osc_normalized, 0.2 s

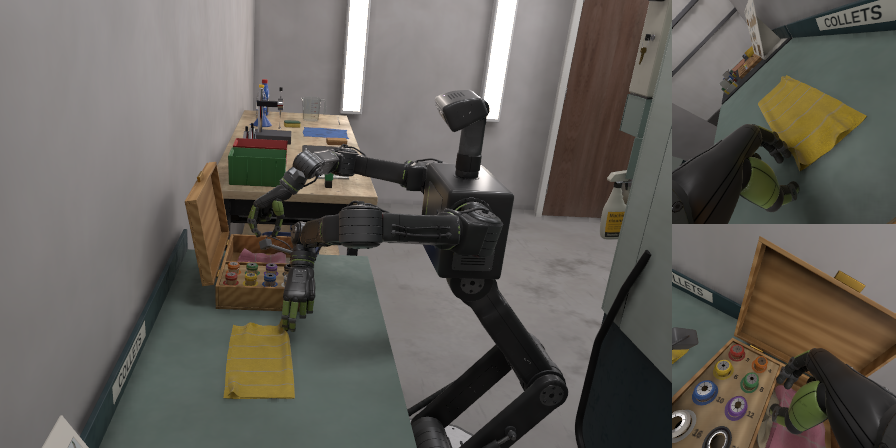R 554 -59 162, 1 21 -98, 100 -4 0, 29, tips 15 25 124, 24 69 125, 6 68 125, -10 40 66, -21 39 59. L 476 194 24, 1 4 -100, -12 -99 -4, 34, tips 15 -22 124, 24 -71 125, 6 -72 125, -10 -40 66, -21 -39 60. Base. Camera 496 1540 792, -8 -93 -35, -100 6 7

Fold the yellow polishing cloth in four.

[0.000, 0.000, 0.000, 0.000, 0.000, 0.000, 0.41, 0.000, 0.000, 0.000, 0.000, 0.000, 0.000, 0.000, 0.000, 0.000, 0.000, 0.000, 0.000, 0.000, 0.000, 0.000, 0.040, 0.004, -0.013, 0.000, 0.000, 0.000, 0.29, 0.000, 0.000, 0.000, 0.000, 0.000, 0.000, 0.000, 0.000, 0.000, 0.000, 0.000, 0.000, 0.000, 0.000, 0.000, 0.000, 0.000, 0.000]
